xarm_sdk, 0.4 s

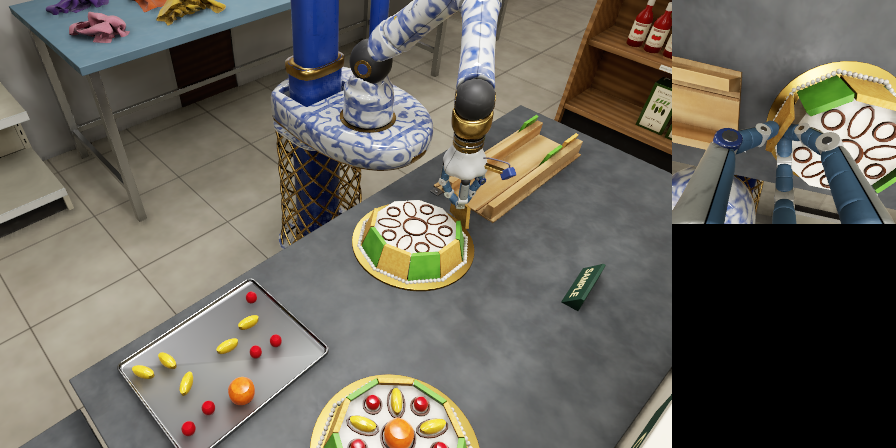R 492 -157 943, 2 8 -100, -31 -95 -8, 4, tips 0 -15 147, 6 4 146, -7 5 146. Base. Camera 931 -932 1675, -53 49 -69, 68 74 1
arm.set_servo_cartesian([492.5, -156.6, 942.8, -175.4, 0.4, -18.2])
arm.set_gripper_position(27)
arm.move_thumb(0.0, -15.1, 146.6)
arm.move_index(5.9, 4.4, 146.4)
arm.move_middle(-6.9, 4.5, 145.9)
base.move(0.0, 0.0, 0.0)

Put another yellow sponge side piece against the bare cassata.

arm.set_servo_cartesian([491.3, -161.2, 934.8, -177.2, 0.1, -18.2])
arm.set_gripper_position(0)
arm.move_thumb(0.0, -10.3, 144.0)
arm.move_index(-0.1, 0.3, 143.0)
arm.move_middle(-2.1, 1.6, 142.5)
base.move(0.1, 0.2, 0.0)
